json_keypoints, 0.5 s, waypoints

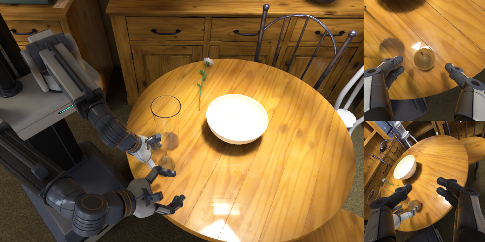R 696 164 1010, 13 85 -51, 78 -40 -48, 50, tips 0 -34 145, 12 33 146, -12 33 147. L 519 249 855, 18 46 -87, 87 -49 -8, 85, tips 0 52 146, 12 -51 146, -12 -50 147. Camera 944 -48 1692, -46 44 -77, 70 72 0
{"right": {"points": [680.6, 61.9, 1071.0, 668.8, 178.3, 1026.9, 723.2, 150.2, 993.4], "thumb": [0.0, -33.9, 145.5], "index": [11.5, 32.9, 146.4], "middle": [-11.5, 33.1, 146.7]}, "left": {"points": [498.1, 192.8, 959.3, 565.1, 222.9, 850.8, 473.9, 274.2, 859.6], "thumb": [0.0, 51.7, 145.7], "index": [11.5, -50.7, 146.5], "middle": [-11.5, -50.1, 146.5]}}

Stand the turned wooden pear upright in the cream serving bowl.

{"right": {"thumb": [0.0, -33.5, 145.4], "index": [11.5, 32.5, 146.3], "middle": [-11.5, 32.7, 146.7]}, "left": {"points": [507.1, 217.9, 895.9, 568.7, 251.4, 787.9, 487.5, 296.3, 795.7], "thumb": [0.0, 45.9, 145.2], "index": [11.5, -43.0, 146.5], "middle": [-11.5, -43.3, 146.5]}}
